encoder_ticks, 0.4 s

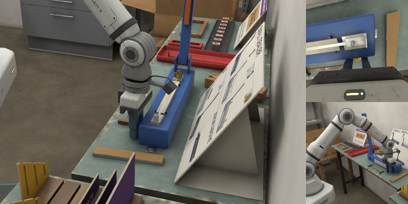R joints 30 43 93 1 44 -7, 566 -287 17, 0 1 -100, -40 -92 -1, 24. Torso joints 443. Base. Camera 506 -1198 592, 10 88 -47, 100 -9 4
2386,2534,3110,2054,2554,1973,24,443,0,0,2048

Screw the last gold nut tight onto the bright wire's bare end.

2386,2493,3099,2054,2606,1971,15,443,0,0,2048
